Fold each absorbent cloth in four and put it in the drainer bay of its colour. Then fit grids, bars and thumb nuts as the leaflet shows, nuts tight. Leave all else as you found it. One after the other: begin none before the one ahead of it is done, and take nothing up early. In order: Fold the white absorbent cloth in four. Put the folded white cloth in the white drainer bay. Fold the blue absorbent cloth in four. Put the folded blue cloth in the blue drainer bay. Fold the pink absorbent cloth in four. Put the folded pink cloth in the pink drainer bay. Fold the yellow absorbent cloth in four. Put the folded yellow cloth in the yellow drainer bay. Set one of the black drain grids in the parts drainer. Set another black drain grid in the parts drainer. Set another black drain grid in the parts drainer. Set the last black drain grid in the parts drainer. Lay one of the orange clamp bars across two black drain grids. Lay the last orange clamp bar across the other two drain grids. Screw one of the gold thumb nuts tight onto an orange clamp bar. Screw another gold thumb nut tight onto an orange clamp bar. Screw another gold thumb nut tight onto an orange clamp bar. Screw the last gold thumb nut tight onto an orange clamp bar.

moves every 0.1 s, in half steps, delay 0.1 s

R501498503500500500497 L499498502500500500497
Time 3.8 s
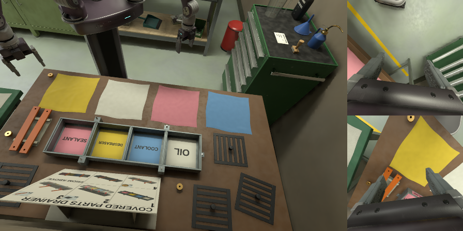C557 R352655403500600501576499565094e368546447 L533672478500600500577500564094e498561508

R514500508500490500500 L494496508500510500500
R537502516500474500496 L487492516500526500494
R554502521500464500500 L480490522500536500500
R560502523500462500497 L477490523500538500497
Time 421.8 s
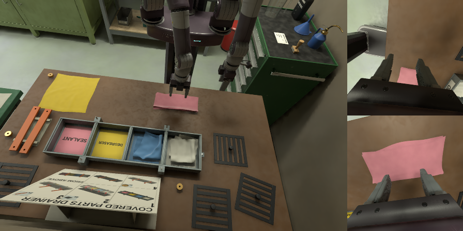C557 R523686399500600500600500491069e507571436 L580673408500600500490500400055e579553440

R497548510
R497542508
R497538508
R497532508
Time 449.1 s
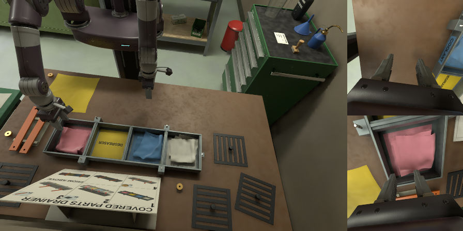C557 R388682352499600493490493401042e383579412 L481673394500600500491500400055e477552429

B462449500
B463450500
B466454499
B470461499
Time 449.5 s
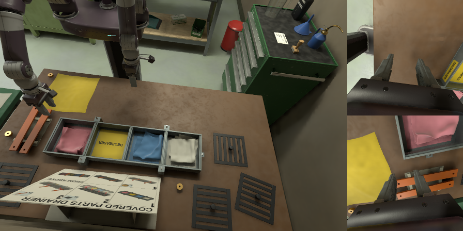C557 R368682370499600493490493401042e365579429 L462673412500600500491500400055e458553445

B477469499
B485480500
B493490500
hold
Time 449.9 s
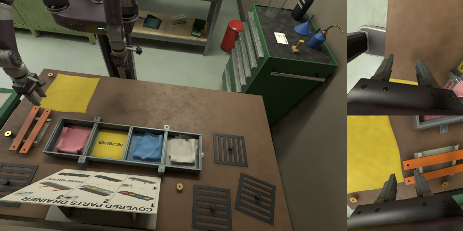C557 R357682380500600493490493401042e356580437 L450673422501600500491500400055e449553453

hold
hold
hold
hold
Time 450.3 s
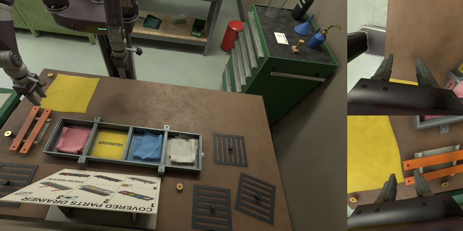C557 R358682379499600493490493401042e356579437 L451673421500600500491500400055e449553453

R497498510500484500504 L488498503
R499498514502468502500 L480500498
R498498518502462502500 L476500496
R498500520502460502500 L474500499
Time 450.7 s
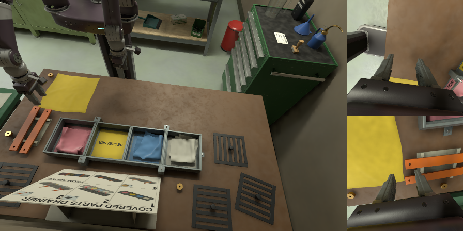C557 R357681381499600493504493400046e355578438 L448673421500600500491500400055e447553453

R496500522502460500500 L474500501
R498496520502462500500 L476500500
R498498518502462502503 L476500500
R498498518502460502500 L476502498
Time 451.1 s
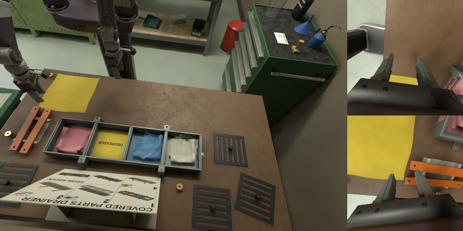C557 R357681385501600495532495405046e355576439 L443674420501600500491500400055e444553452

R496500521502460502496 L474502499
R496498521502462502497 L474502499
R498498518502462502500 L474502499
R498498518502462500500 L476502498
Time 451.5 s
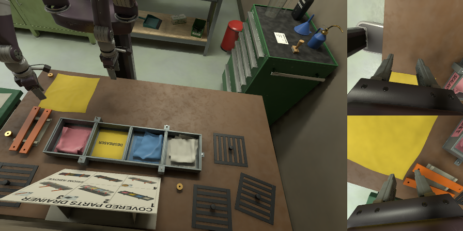C557 R356682388501600496558496418046e354574441 L438674420501600500491500400055e441554451

R498498518502460500500 L476502498
R498498518502462502500 L476504498
R498498518502462502500 L476504498
R498498518502462502505 L478504498
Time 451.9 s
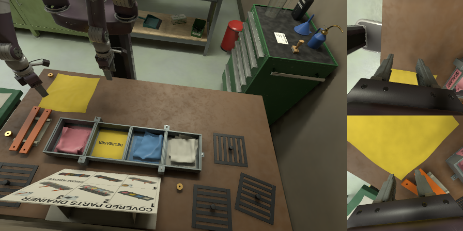C557 R355682392501600498578498438046e354573442 L432675419501600500491500400055e438555451

R498498518502462502500 L476504498
R498498518500462502500 L476504498
R498498518500460500500 L476504496
R498500518502460500500 L476502496
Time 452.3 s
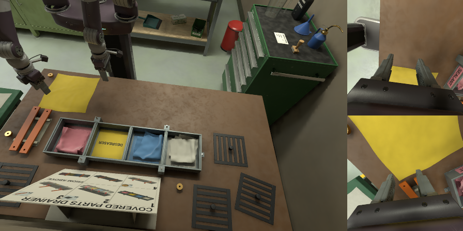C557 R355681395501600498593499463051e354571443 L427677418501600500491500400055e435557450

R498498516502462502500 L476504498
R498498516502462502503 L476504498
R498498518502462502500 L478504496
R498500518500462502496 L476504496
